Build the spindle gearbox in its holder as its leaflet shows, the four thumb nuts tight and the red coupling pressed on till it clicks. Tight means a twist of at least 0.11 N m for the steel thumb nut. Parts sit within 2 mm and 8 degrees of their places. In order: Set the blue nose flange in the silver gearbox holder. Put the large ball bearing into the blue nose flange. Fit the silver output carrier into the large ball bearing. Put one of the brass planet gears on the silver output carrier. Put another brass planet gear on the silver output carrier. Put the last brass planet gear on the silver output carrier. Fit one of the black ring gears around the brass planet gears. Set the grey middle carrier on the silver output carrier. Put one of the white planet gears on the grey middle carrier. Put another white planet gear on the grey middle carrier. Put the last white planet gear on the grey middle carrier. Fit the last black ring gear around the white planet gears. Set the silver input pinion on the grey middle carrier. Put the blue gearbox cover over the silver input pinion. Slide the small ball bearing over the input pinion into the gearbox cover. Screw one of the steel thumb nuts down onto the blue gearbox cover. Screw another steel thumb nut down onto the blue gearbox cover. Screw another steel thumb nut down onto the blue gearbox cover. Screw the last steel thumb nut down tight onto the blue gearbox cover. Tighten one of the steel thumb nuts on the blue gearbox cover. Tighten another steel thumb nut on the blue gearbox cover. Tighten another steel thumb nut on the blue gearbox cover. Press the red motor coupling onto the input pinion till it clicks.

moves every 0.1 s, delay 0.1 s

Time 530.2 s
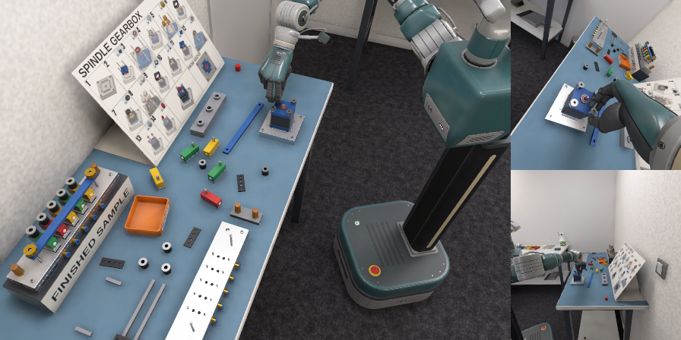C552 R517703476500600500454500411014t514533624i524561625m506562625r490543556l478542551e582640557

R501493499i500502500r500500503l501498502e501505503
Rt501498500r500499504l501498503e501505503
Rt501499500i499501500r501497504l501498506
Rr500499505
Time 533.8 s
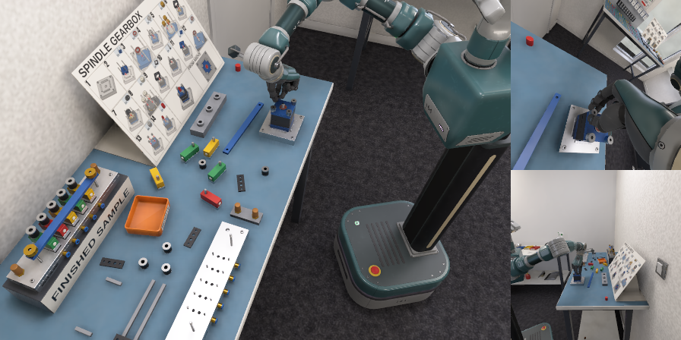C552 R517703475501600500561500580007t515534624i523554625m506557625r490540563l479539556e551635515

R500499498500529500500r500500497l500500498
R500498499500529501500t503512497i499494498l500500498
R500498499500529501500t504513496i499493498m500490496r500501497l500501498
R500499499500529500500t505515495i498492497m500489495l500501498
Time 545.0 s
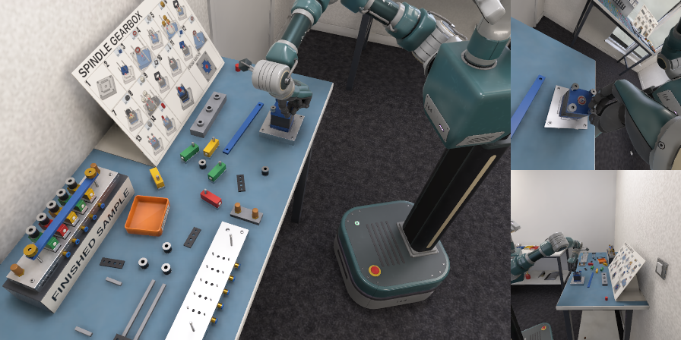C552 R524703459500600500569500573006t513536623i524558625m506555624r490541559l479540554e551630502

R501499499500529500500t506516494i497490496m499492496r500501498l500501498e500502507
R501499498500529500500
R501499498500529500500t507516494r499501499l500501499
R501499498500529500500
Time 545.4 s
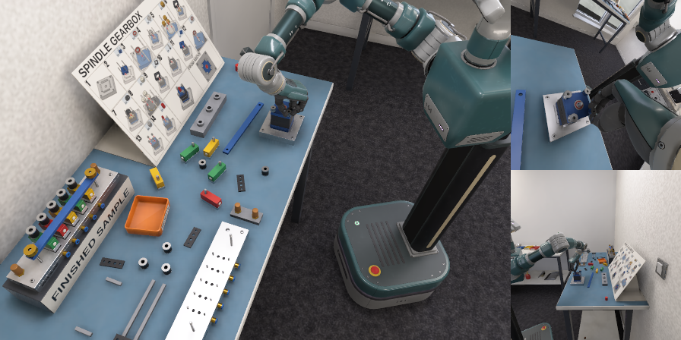C552 R524703459500600500592500540005t512536623i524557625m506556625r490542557l478541552e550631505

R501499498500529500500
R501499498500529500500e502509521
R501499498500529500500e502512525
R501499498500527500500t508516494r500501499e502515527
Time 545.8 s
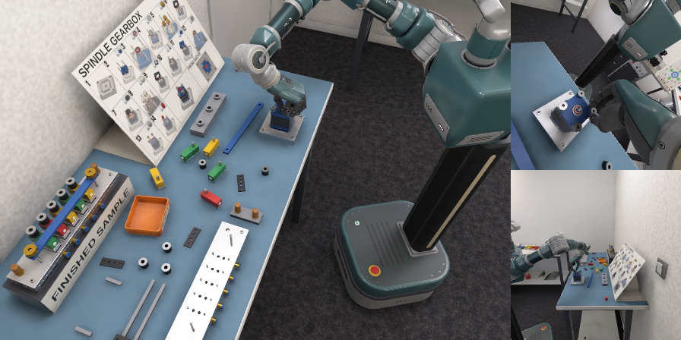C552 R524703459500600500600500501005t512536623i524557625m506556625r490542557l478542551e551633511

R501499499500517500500i497487495m500498499
R501499500500507500500m500501501
hold
hold
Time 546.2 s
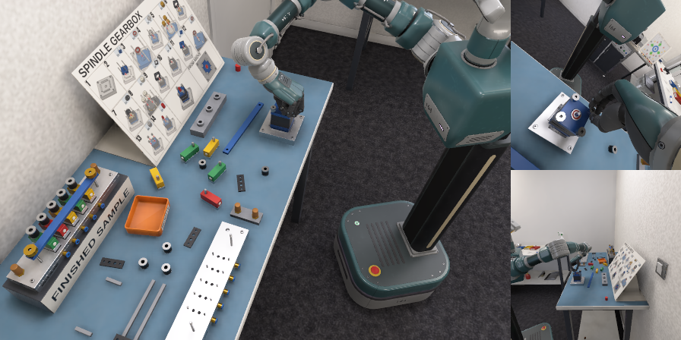C552 R523703459501600500597499476003t513537623i524559626m505551623r490543556l478542551e552636518

hold
Rt509515495i497486495
R502499500500500501500
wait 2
Rt507512496i498489496
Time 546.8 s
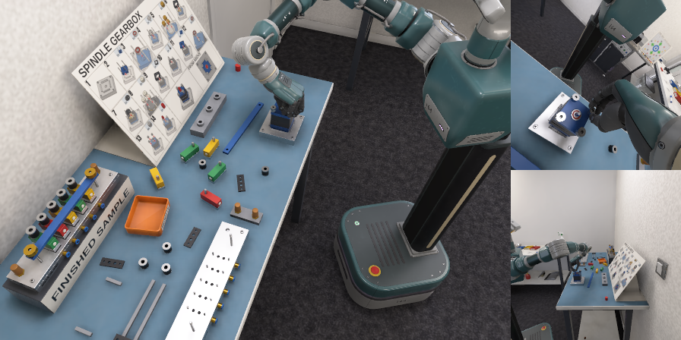C552 R523703459500600500597500476003t513537623i524558626m505552623r490543556l478542551e552636519

Rt503504499i499496499
Rt500499500i500501500
Rt500499500i500502500m500502500
Rt501498500i500502500m500503500
Rt501498500i500502500m500503500
Rt501495500i500504500m500508501r500499501l500499501
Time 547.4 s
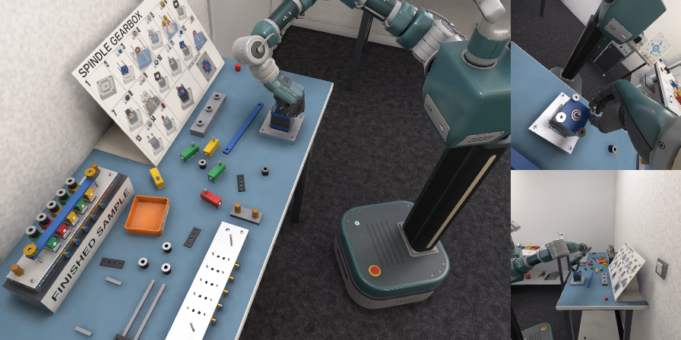C552 R524703459500600500597500476009t512534624i524561626m505554623r490543556l478542551e552636519

Rt502495500m500510501r500499502l500500503
Rm501509502r500498506l501498505
Rt501499500m501504501r500499504l501499503
R501499499500497500500t501500501r501497504l501498503
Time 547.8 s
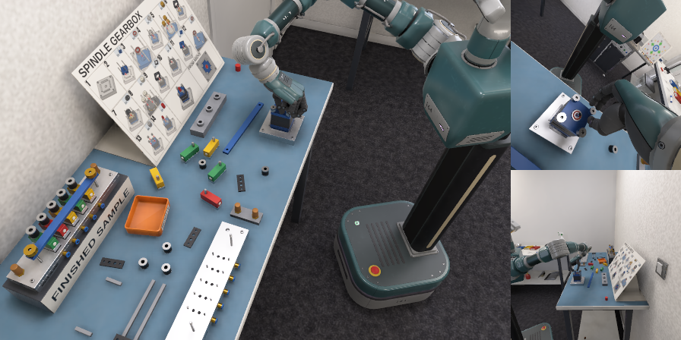C552 R524703459500600500597500476021t514529624i524565626m506564625r490541560l478540555e552636519

R502499500500481500500r500498503l501499503
R503500501500463500500r500499503
R503500500500452500500l500500502
R503500499500449500500r500501501
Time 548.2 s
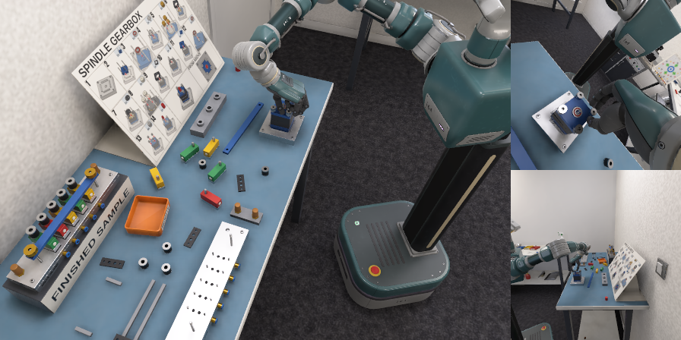C552 R524703460500600500600500508021t515529625i524565626m506565625r490539564l479539558e550637515

R503499499500449500500r500501501l500500501e496496478
R502500499500449501500r500501501
R502500499500449501500e504484484
R502500499500453500500t500503500i499495500m500498501r500500501e506482488
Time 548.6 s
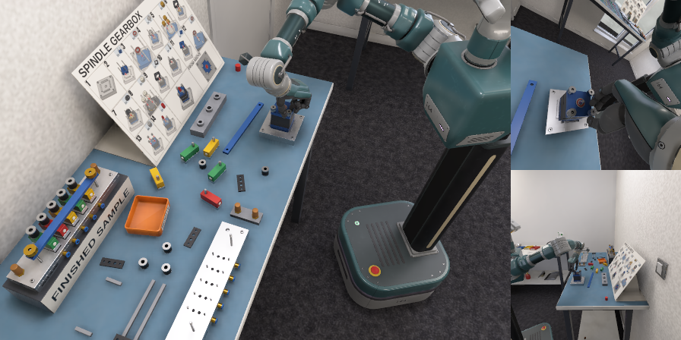C552 R524703459500600500571500571021t515529625i524565626m506565625r490540565l479539559e549635507

R502499500500469500500t500506500i499493500m500496501
R501499500500487500500i500493499m500495500
R501500500t500500499i500492499m500494499
Rt500500499i500493499m500494499
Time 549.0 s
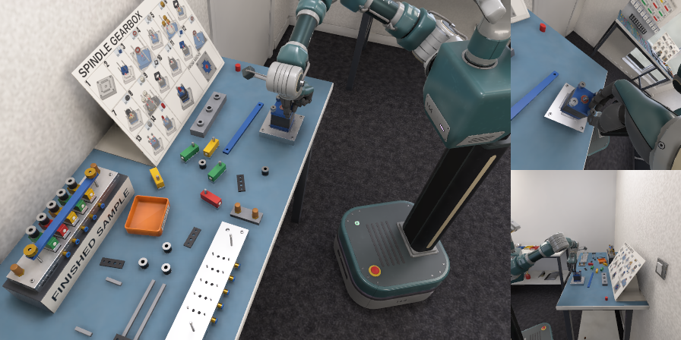C552 R524702459500600500540500591012t515532625i524558626m506560626r490540566l479539559e550630504

R502500499i500499500m500495500
Rm500495500
Rt500501500m500495500
Rt501505499i499495499m500499499
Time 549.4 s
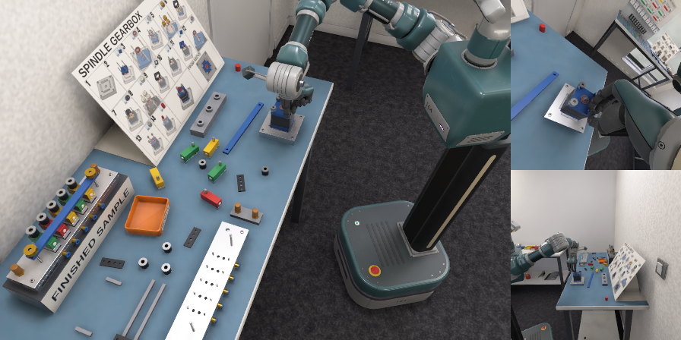C552 R524703459500600500541500591010t515531624i524557626m507554626r490540566l479539559e550630504

Rt501511497i498492497m499497497r500500498l500501498
R501499499500502500500t501514496i498491497m499496497r500500497l501500497
R501499499500511500500r500500497l501500497
R501499499500521500500i498491497m500496498r500500497l501501498
R501499499500528500500t502513496r500500497l500500498
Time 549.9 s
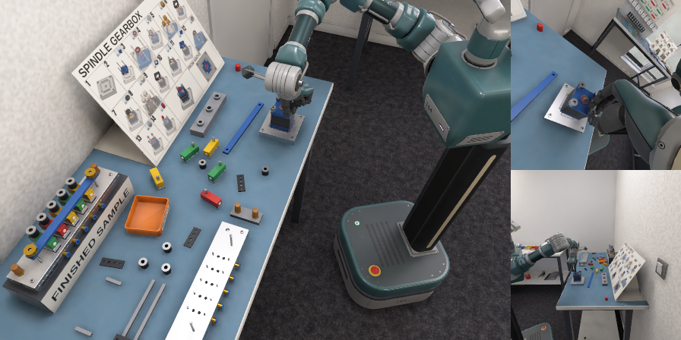C552 R524703459500600500546500589007t514533624i524555626m506553624r490540563l479539557e550631504

R501499499500529500500m500495498r500500497l500500498
R501499499500529500500t504512497i498492497r500500497l500500498
R501499499500529500500e500502504
R501499499501529500500t506512497r500501497l500501498
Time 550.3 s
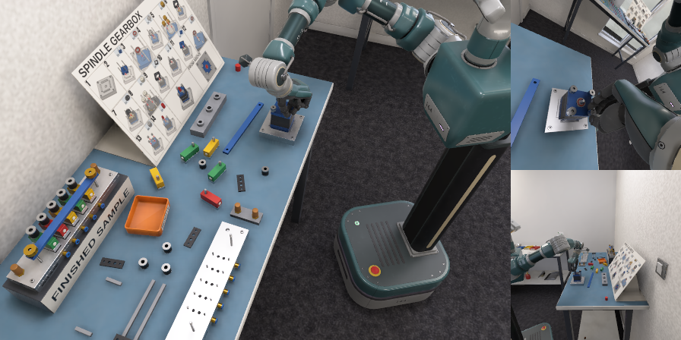C552 R524703459500600500576500565006t511533624i525554626m506554625r490540560l479540554e549633505

R500499499501529500500
R500499500500529500500t508513496i497491496m500495497l500501498
R500499500500529500500t509515495i497490496m499494497r499501499
R500499500500529500500t510516494i496489495m499493496l500501499
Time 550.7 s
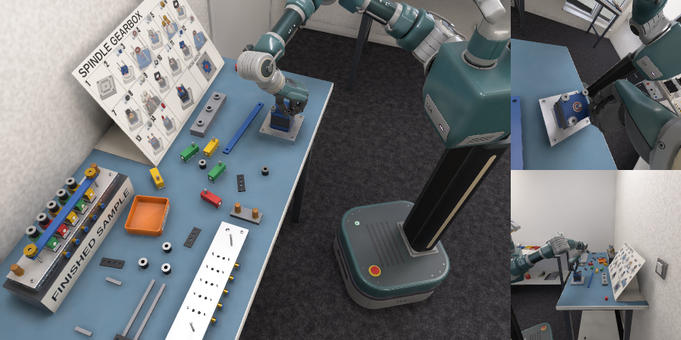C552 R524703459500600500595500530004t510535624i525554626m506553625r490541557l478541552e550634508

R500499500500529500500t512516495r500502499
R501499501500529500500
R501499501500527500500t513515495m500494497e505507523
R501499501500518501500t514515495i497485494m500497499
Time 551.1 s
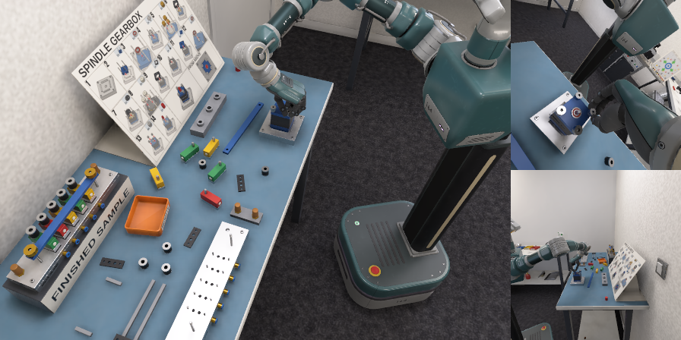C552 R524703459501600500600499491002t509536623i524556626m505550623r490542556l478542551e552634515

Rt513514495m500498499
hold
hold
Rt506507498i497492497
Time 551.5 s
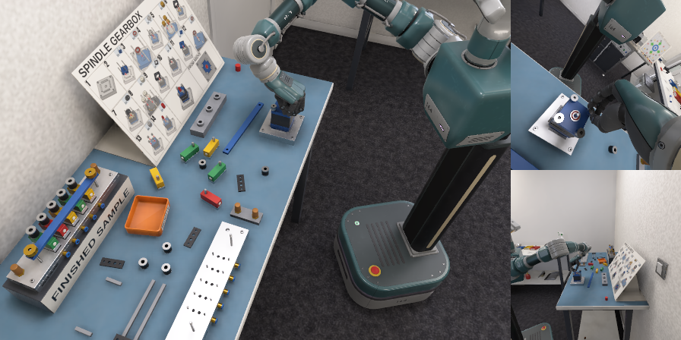C552 R524702459500600500597500475000t511537623i526556626m506548622r490543556l478542551e553635519

Rt499500500i499500500m500501500
Rt500499500i500501500m500502501
Rt500499500i500501500m500503501
Rt500498500i500501500
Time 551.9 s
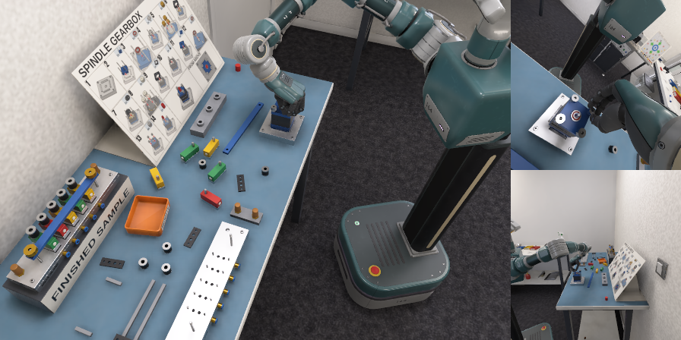C552 R524703459500600500597500475003t511535623i526558626m505549622r490543556l478542551e553635519

Rt500497500i500502499m500504500
Rt502494501i499508499m500513502r500500503l500499503
Rt503495501i498507499m501516503r500499504
Rt503498501i498503500m501515503r500498507l501498506
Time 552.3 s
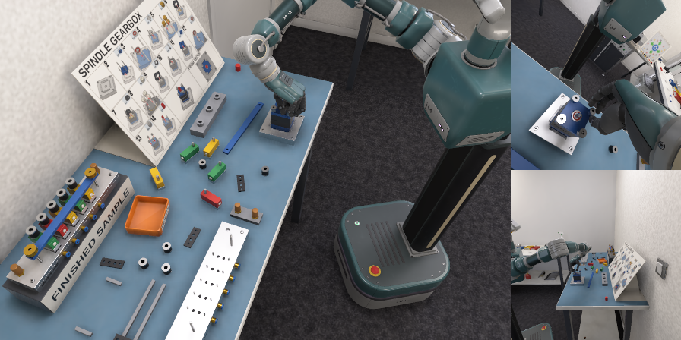C552 R524703459500600500597500475015t512531624i526564625m505558623r490542558l478541552e553635519

Rm501505501l500499503
Rt501500500m500499500r499500503l500500503
Rt501500500r500500502l500500502
Rm500498500r500500502
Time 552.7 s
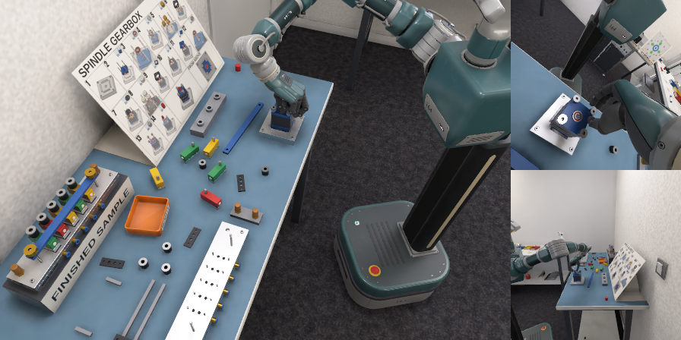C552 R524703460500600500597500475021t514530624i524565626m506566625r490541564l478540557e553635519

hold
Rr500500501l501500501
hold
hold
Rl500499501
R501500498
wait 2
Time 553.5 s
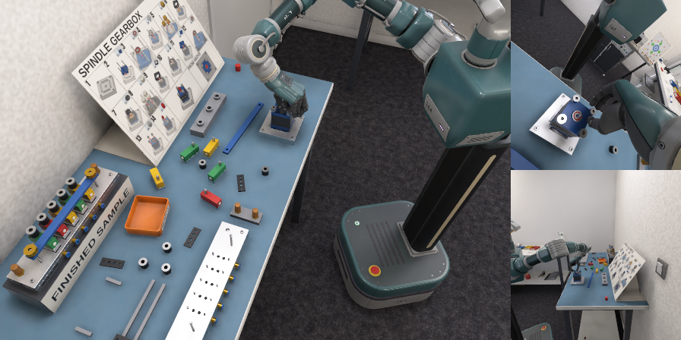C552 R524703459500600500597500476020t515529624i524565626m506564625r490541566l479539560e553636519

hold
R502495500
R502490500
R501487499
R500487499
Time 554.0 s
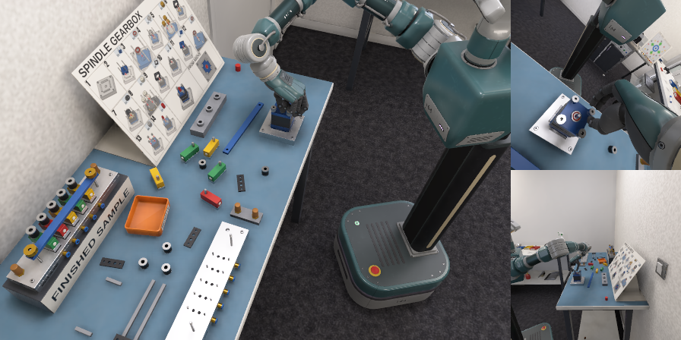C552 R524701459500600500597500476020t515529624i524565626m506564625r490541566l479539560e553635519

R494486501
R486486504500499500500
R478491507500498500500
R475499508500498500500
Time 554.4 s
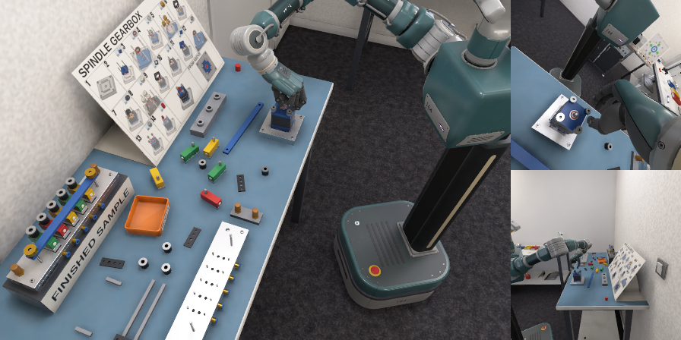C552 R521696460500600500597500476020t515529624i524565626m506564625r490541566l479539560e553634518

R480508506500498500500
R488513504
R496514501
R500512500
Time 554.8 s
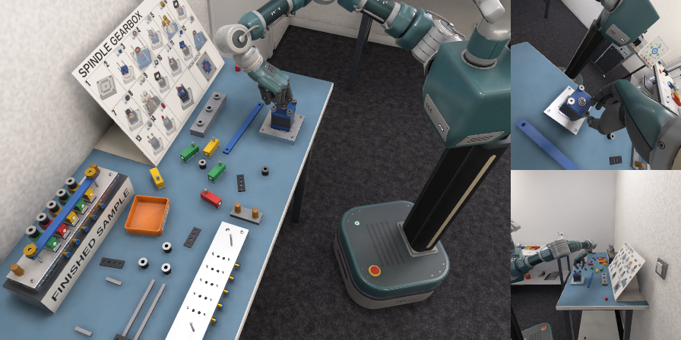C552 R513698463501600499598499478020t515529624i524565626m506564625r490541566l479539560e550637515

R502510499
R502508499
R502505499
hold
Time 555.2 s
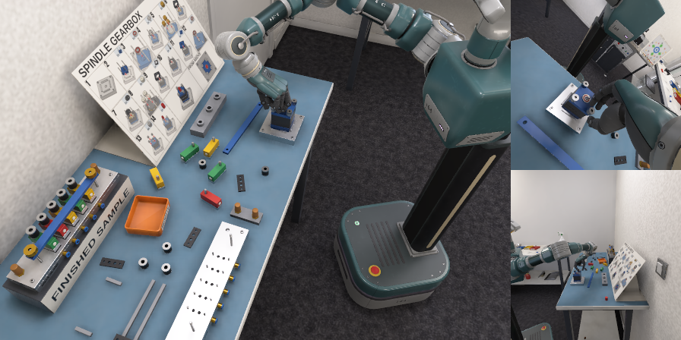C552 R513702463500600499598500478020t515529624i524565626m506564625r490541566l479539560e549639515

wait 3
R501499500
R501500501t500502500i500496500m500498500
Rt500505500i500494500m500495500
R502500500i500494500
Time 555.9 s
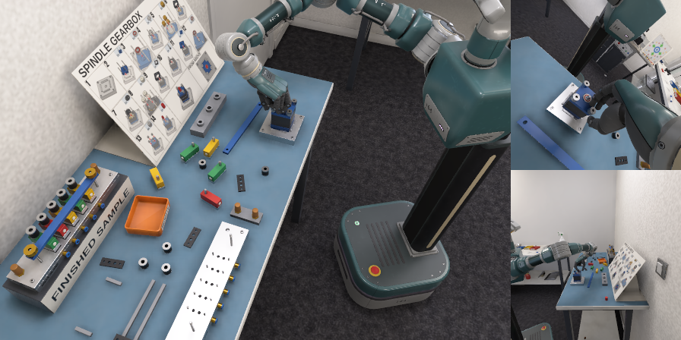C552 R513703463500600499598500478019t515530624i524564626m506564625r490541566l479539560e549640515

R502499499t500504500i500494500m500495500
Rt500504500i500499499m500495500
Rt500499500m500495500
Rt500501500i499499499m500499500
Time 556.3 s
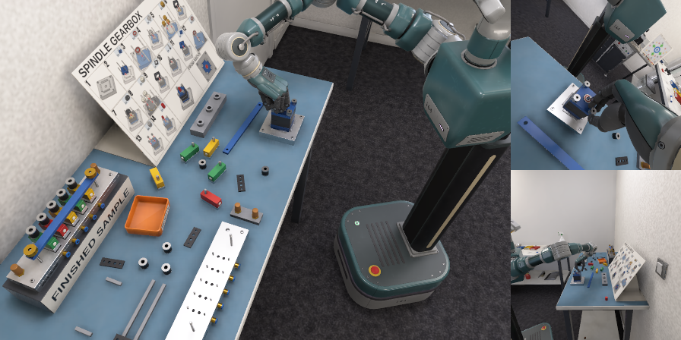C552 R513703464500600500598500478009t515534625i525559626m506558625r490541566l479539560e549640515

Rt501508498i499493499m500498498l500500499
Rt501514496i498490498m499495497r500500497l501500497
Rm499494497
R501500499501502500500t501513495i498491497r500500497l501501497
